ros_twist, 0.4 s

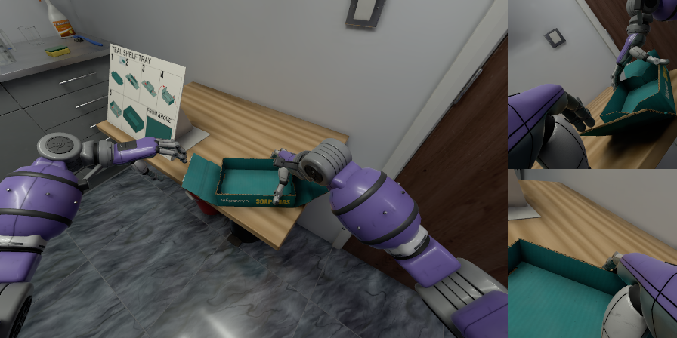R 555 -58 38, 1 34 -94, 100 -3 0, 96, tips 19 -37 107, 21 129 107, 4 129 109, -12 131 105. L 567 231 76, 22 -45 -87, -38 78 -50, 72, tips 15 -4 124, 21 -89 125, 4 -92 125, -12 -90 121. Base. Head 0 46. Camera 177 0 475, 70 0 -72, 0 -100 0

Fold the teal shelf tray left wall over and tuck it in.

right_twist: {linear: {x: 0.000, y: 0.000, z: 0.000}, angular: {x: 0.00, y: 0.00, z: 0.00}}
right_gripper: {position: 0.096}
right_thumb: {thumb_x: 0.000, thumb_y: 0.000, thumb_z: 0.000}
right_index: {index_x: 0.000, index_y: 0.000, index_z: 0.000}
right_middle: {middle_x: 0.000, middle_y: 0.003, middle_z: -0.004}
right_ring: {ring_x: 0.000, ring_y: -0.002, ring_z: 0.002}
left_twist: {linear: {x: -0.010, y: 0.026, z: -0.030}, angular: {x: 0.02, y: 0.01, z: -0.04}}
left_gripper: {position: 0.056}
left_thumb: {thumb_x: 0.001, thumb_y: -0.032, thumb_z: -0.001}
left_index: {index_x: 0.000, index_y: 0.021, index_z: 0.000}
left_middle: {middle_x: 0.000, middle_y: 0.013, middle_z: 0.000}
left_ring: {ring_x: 0.000, ring_y: 0.013, ring_z: 0.000}
cmd_vel: {linear: {x: 0.000, y: 0.000}, angular: {z: 0.000}}
head: {pan: 0.00, tilt: 0.00}
